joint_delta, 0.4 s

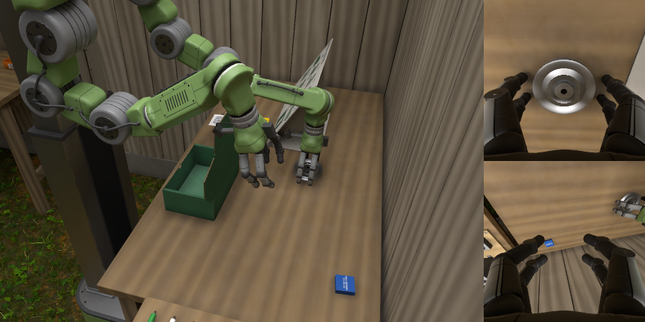R joints 3 -25 88 61 60 -135 -33, 530 -180 1055, 32 14 -94, 7 98 17, 60, tips 18 -38 147, 18 38 147, -18 38 147, -18 -38 147. L joints -2 20 34 30 32 -101 -59, 596 183 794, -1 0 -100, 2 100 0, 115, tips 18 65 147, 18 -65 147, -18 -65 147, -18 65 147. Torso joints 756. Base. Camera 669 -886 1640, -22 76 -61, 96 28 0

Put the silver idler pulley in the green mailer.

R500502499499500500500501t500499501i500500500m500500500r500500500 L500503494499495507497482t500488500i500509500m500510500r500490500
